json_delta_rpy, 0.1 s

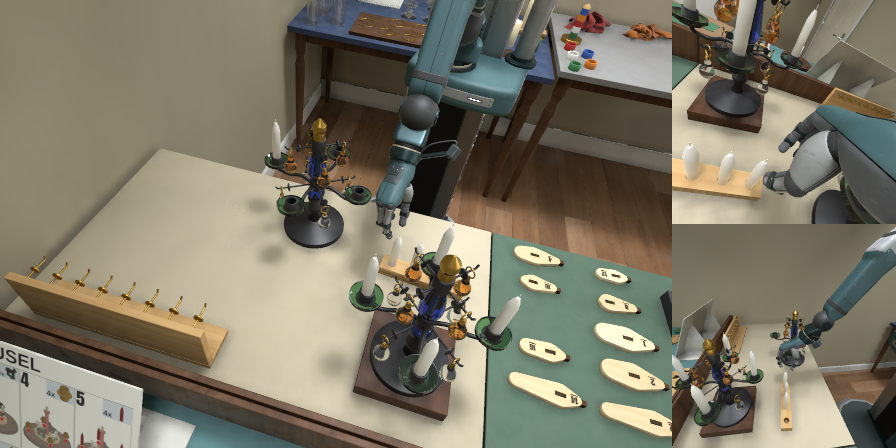R 633 77 138, 7 25 -96, 97 -25 0, 20, tips 15 23 124, 15 71 125, 6 44 74. Base. Camera 1245 190 785, -63 -26 -73, -45 89 8

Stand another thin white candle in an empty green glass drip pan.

{"arm": {"position": {"x": 0.2, "y": 1.1, "z": -4.1}, "rotation": {"roll": 0.0, "pitch": 0.0, "yaw": 0.2}}}
